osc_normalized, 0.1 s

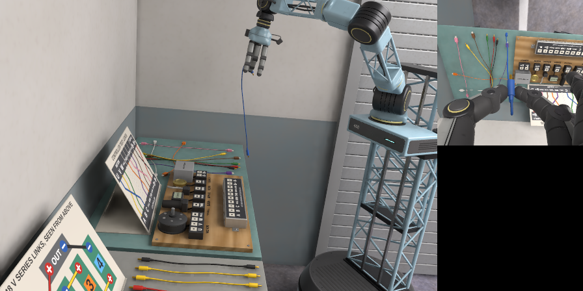R 627 -287 1350, 17 -7 -98, 38 93 0, 6, tips 0 -14 175, 30 95 176, 0 15 178, -30 94 176. Base. Camera 1521 1371 1612, -40 -86 -32, -92 39 8

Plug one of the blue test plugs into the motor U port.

[-0.153, 0.089, 0.000, 0.024, 0.069, -0.005, 1.00, 0.000, 0.000, 0.000, 0.000, 0.000, 0.000, 0.000, 0.000, 0.000, 0.000, 0.000, 0.000, 0.000, 0.000, 0.000]
